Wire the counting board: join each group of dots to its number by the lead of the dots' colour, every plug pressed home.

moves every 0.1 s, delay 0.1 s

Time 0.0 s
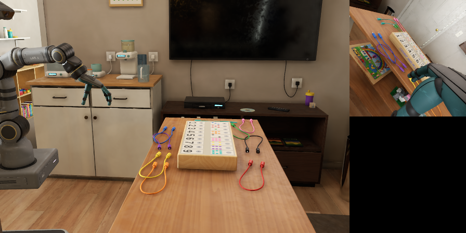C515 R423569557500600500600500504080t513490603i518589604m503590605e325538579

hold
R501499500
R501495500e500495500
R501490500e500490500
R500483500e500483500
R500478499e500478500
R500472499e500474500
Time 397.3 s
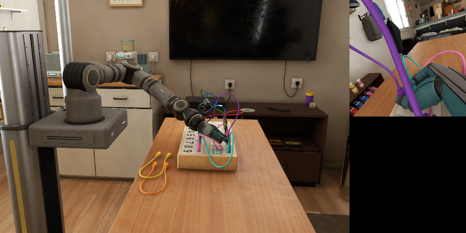C515 R545596521587548490489500401003t515527604i515547605m505538552e450546597

hold
R500502500500500502500
R500503500500500504500
R501503500500500507500
R501503500501500509500
R502502500502500512500
R502501499502500514500
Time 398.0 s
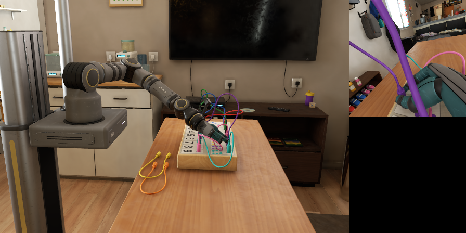C515 R545597521584553490489500401003t515527604i515547605m505538552e451543596

R501499499502500515500e514466486
R501499499502500515500
R501499499501500511500
R501500499501500507500
hold
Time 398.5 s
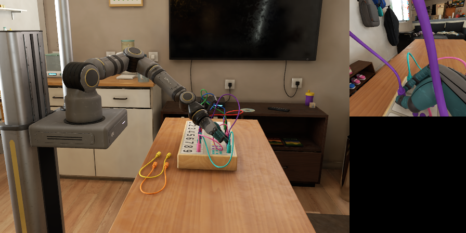C515 R545597521573567491488500401003t515527604i515547605m505538552e456531592

hold
hold
R500503500t500518493i502484493
R499505500t501525489i504477489
R499507500t501526488i503476487
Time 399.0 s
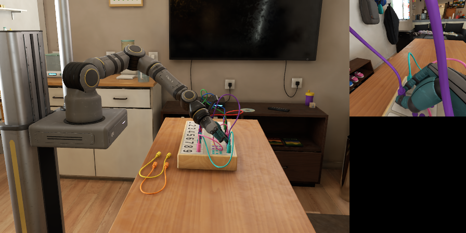C515 R545597521572569492489500401003t515527604i515547605m505538552e456530591

R499509499t501526488i503475487
R500510500
R500511500
R500511501
R501508500
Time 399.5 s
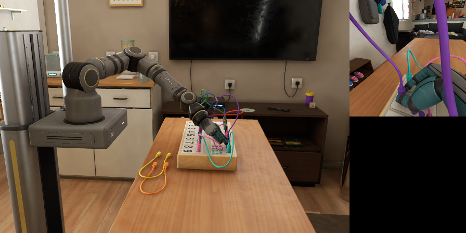C515 R545599521572569492488500401001t515529603i514548605m505538552e456531591

hold
hold
hold
Rt499525489
hold
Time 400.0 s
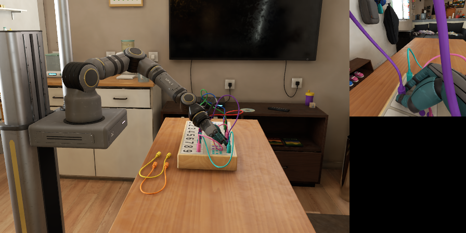C515 R545599521572569492488500401001t516529603i514548605m505538552e456532591

hold
R501504500t499518493i503481491
R501501500t500505498i501494498
R501500500t500499500i500501500
R501499500t500499500i500501500
R501497500t500498500i500501500
R499495500t500498500i500501500
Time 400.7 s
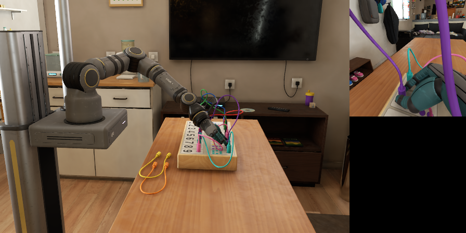C515 R545599521571569492488500401004t516527604i514551606m505538552e456532591

R493489501500500501500t499494500i499507499m500500502
R486482502500500503500t498493501i499509499m500499504
R485477504501500508500t498495501m500497505
R488475505502500514500i499503500m500499506
R493475505503500520500t499499500m500500505
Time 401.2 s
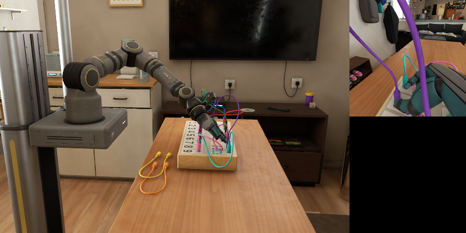C515 R541594522568573492489500401015t514520604i513559605m505536557e454526592

R497475506503500523500m500501504
R498476506503500523500m500500502
R499477506503500522500m500500502
R499480505502500519500
R499482504502500517500
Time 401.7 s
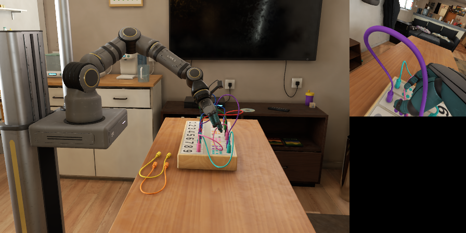C515 R539585525544590495489500401015t513520604i512559605m505536562e454512585

R499486504502500514500
R499489502502500511500
R500493501501500507500
R500497500
R500499500
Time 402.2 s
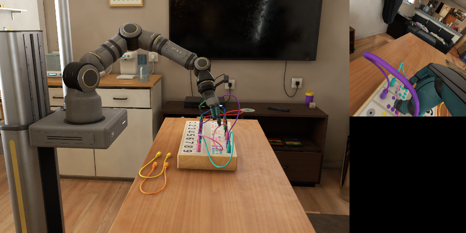C515 R538580527529596497489500401015t513520604i512559605m505536562e456508580

R500500500500500501500
hold
R500500499
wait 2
R500499499
R500497499
